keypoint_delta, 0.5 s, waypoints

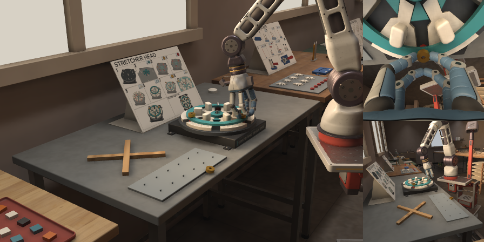R 226 491 1428, 18 97 -16, 65 0 76, 20, tips 18 -18 146, 18 18 146, -18 5 141, -18 -5 141. Base. Camera 584, -1 34 94, 100 2 0

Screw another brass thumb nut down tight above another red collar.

R503499502493500507483500475t500526488i500463479m500479487r500521487 B500500500
